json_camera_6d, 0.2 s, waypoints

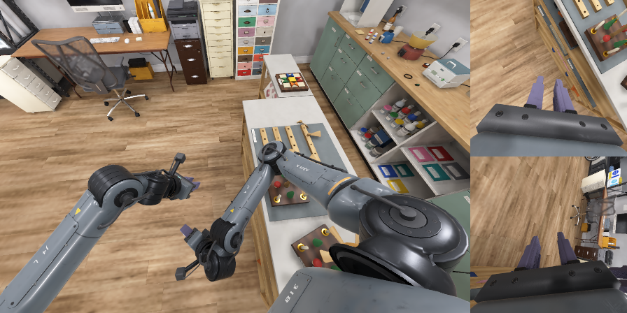R -177 286 588, -65 -4 76, -43 -80 -41, 36. L -158 101 592, 25 11 96, 84 47 -27, 23. Base. Camera 866, 0 -51 -86
{"right": {"position": [-0.177, 0.286, 0.588], "rotation": [-0.626, 0.597, -0.502, -0.433, -0.801, -0.412], "gripper": 0.036}, "left": {"position": [-0.158, 0.101, 0.592], "rotation": [0.480, -0.877, -0.026, 0.841, 0.469, -0.271], "gripper": 0.023}, "base": [0.000, 0.000, 0.000]}

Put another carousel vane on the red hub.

{"right": {"position": [-0.147, 0.259, 0.606], "rotation": [-0.717, 0.470, -0.515, -0.347, -0.881, -0.321], "gripper": 0.036}, "left": {"position": [-0.158, 0.101, 0.592], "rotation": [0.481, -0.876, -0.026, 0.841, 0.469, -0.271], "gripper": 0.023}, "base": [0.000, 0.000, 0.000]}
